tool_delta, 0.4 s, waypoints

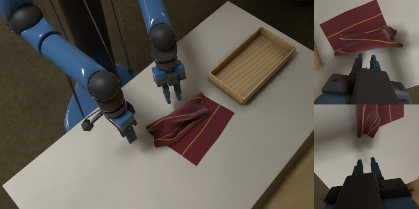R -107 838 371, 18 97 -18, 67 -26 -70, 26. L 35 853 514, 15 92 -37, -95 3 -32, 26. Base. Camera 924, -2 87 50, 100 2 0

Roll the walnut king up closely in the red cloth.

R488492498500499498500 L489517495501504471500 B500501500
